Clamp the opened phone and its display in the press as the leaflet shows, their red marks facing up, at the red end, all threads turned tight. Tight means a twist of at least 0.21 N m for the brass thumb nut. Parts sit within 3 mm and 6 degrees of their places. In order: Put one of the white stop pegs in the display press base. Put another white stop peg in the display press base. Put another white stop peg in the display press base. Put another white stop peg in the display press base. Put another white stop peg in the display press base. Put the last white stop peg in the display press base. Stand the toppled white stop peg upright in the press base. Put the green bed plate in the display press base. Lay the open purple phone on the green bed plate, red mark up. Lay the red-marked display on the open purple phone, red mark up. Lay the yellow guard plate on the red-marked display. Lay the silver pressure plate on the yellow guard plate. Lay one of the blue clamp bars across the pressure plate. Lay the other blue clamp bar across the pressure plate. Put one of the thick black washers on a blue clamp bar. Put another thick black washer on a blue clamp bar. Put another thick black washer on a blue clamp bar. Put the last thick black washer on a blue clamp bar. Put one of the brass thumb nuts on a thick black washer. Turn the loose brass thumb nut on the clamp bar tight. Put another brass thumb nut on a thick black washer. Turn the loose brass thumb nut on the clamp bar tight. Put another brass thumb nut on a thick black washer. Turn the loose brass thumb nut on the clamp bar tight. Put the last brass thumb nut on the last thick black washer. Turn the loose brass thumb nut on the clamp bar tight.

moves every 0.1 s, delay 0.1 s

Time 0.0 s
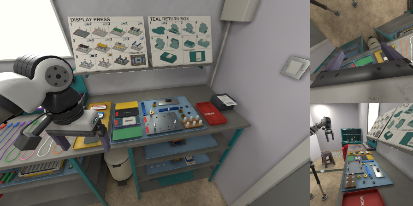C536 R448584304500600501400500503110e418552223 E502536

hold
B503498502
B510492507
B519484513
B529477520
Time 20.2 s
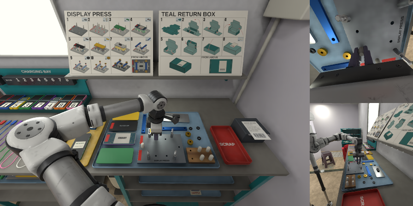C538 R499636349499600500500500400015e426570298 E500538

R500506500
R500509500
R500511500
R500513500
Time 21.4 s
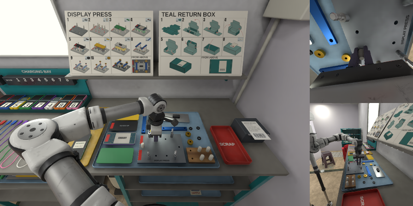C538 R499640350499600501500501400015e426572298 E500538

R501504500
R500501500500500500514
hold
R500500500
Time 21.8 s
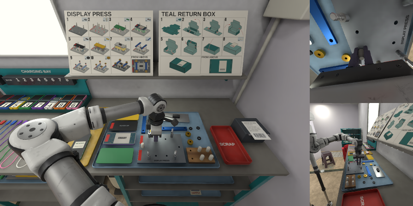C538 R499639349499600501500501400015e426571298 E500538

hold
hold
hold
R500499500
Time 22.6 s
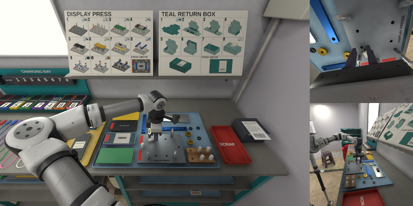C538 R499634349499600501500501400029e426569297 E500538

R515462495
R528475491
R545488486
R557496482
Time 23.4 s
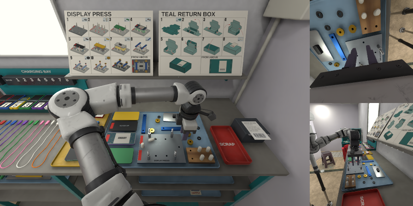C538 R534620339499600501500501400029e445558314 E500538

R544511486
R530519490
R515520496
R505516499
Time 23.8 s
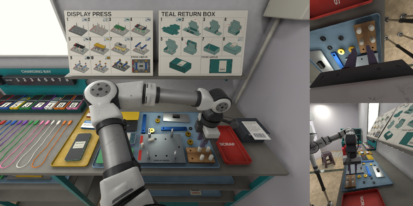C538 R551625333499600500500500400029e461558324 E500538

R500509500
hold
hold
R500500500
R500501500
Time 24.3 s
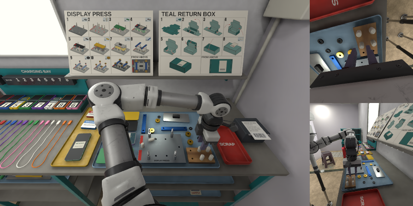C538 R551629333499600500500500400029e462560325 E500538

R500505500500501500500
R500511500
R500518499
R500522499
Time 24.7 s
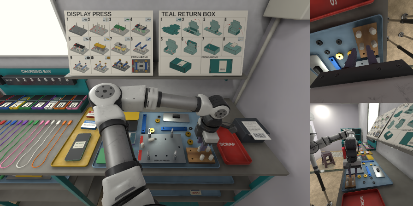C538 R551632333499600500500500400029e462561326 E500538

R500518500
R500512500500500500478
R500505500
R500502500
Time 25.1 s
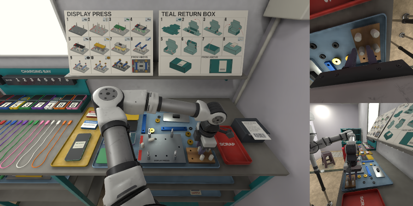C538 R551638333499600500499500400029e463564327 E500538

hold
hold
hold
hold
hold
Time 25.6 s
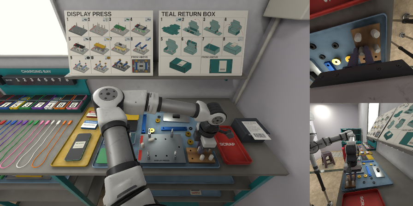C538 R551639333499600500499500400016e463564327 E500538

R500499500
R500493500
R500483500
R500469500
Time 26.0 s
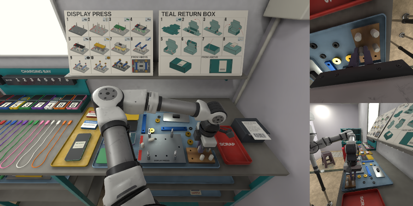C538 R551637333499600500499500400015e463564327 E500538

R499458500
R492458499
R481464498
R463478496
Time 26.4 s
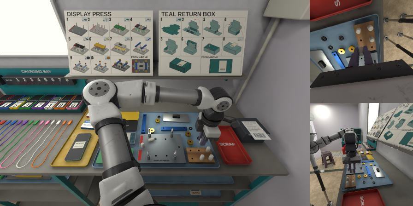C538 R549621333499600500500500400015e461557324 E500538

R448491493
R436498492
R433500491
R433501491
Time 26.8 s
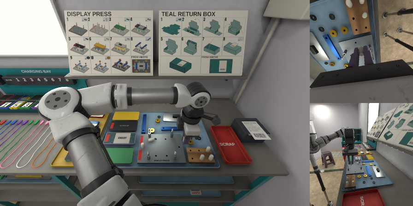C538 R527616330500600500500500400015e442556311 E500538

R437502492
R449510494
R463520496500499501500
R480531498
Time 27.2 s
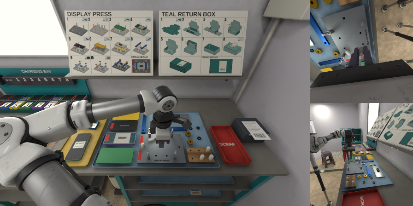C538 R503619327499600500500500400015e423561290 E500538

R492536499
R499531500
R500520500e497514502
R500509500e498510501
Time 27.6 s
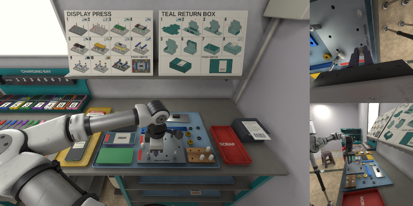C538 R499632326498600500500500400015e419568286 E500538

Re499504500
hold
R501500500
hold
R501502500500500499500
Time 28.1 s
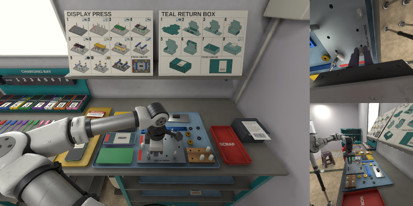C538 R499634326498600500500500400015e419570287 E500538

R501504500
R501506500
R500506500
R500505500
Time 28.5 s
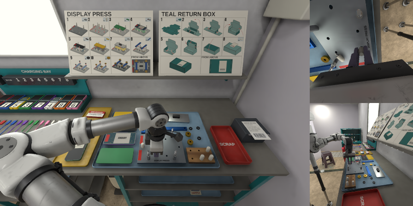C538 R500635326499600500501500400015e419571287 E500538

R500505500
R500505500
R500507500
R501507500
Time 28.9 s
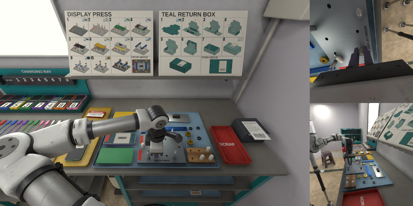C538 R499637327499600500501500400015e419572287 E500538

R501507500
R501507500
R501508500
R501509500
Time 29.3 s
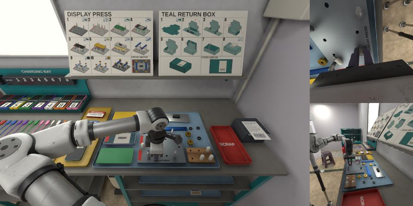C538 R499639327499600500501500400015e419573288 E500538

R501511500499500499500
hold
hold
hold
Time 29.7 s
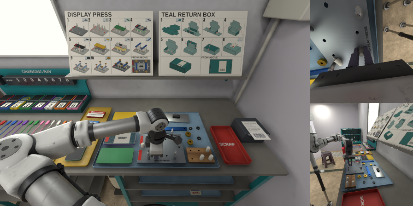C538 R499640327499600500501500400015e419573288 E500538

R500505500
R500501500500500500514
hold
hold
hold
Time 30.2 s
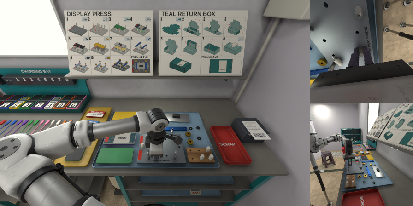C538 R499639326499600501501501400015e419573287 E500538

R500500501
hold
R500499500
R500492500
